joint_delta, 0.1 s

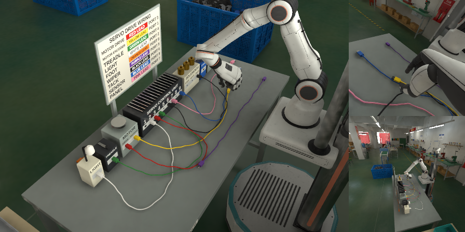R joints -4 26 111 -49 92 153, 463 -94 63, 9 -24 -97, -94 -34 -1, 25, tips 21 34 176, 22 99 178, 9 61 105, -14 57 94, -31 55 85. Torso joints 516. Base. Camera -27 1218 1095, 40 -62 -67, -85 -53 -1

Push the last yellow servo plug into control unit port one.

R501496503503494501499t500500500i499500500m500500500r500500499l501500500
